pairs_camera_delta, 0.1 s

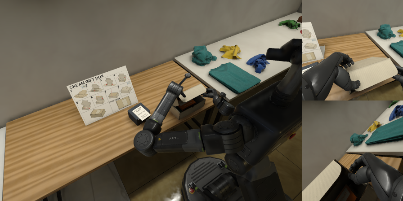R 365 -62 1184, -81 -19 55, 53 -66 54, 0, tips 15 37 124, 20 53 125, 4 52 126, -12 49 121, -28 49 109. L 188 -49 1050, 57 38 73, 50 55 -67, 58, tips 15 -10 124, 21 -83 126, 4 -83 125, -12 -84 122, -28 -85 109. Base. Camera 943, -4 -69 -72

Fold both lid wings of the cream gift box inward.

R: position x=-1 y=+1 z=+1 rotation rx=-0.2 ry=-0.2 rz=-0.2 grip=-1 thumb thumb_x=-1 thumb_y=+12 thumb_z=-4 index index_x=+0 index_y=-7 index_z=-3 middle middle_x=+1 middle_y=-9 middle_z=-4 ring ring_x=+0 ring_y=+0 ring_z=+0 little little_x=+0 little_y=+0 little_z=+0 | L: position x=+34 y=-19 z=+18 grip=+1 thumb thumb_x=+0 thumb_y=+0 thumb_z=+0 index index_x=+0 index_y=-1 index_z=-1 middle middle_x=+0 middle_y=+0 middle_z=+0 ring ring_x=+0 ring_y=+0 ring_z=+0 little little_x=+1 little_y=+1 little_z=+0 | base forward=+0 left=+0 turn_left=+0.0
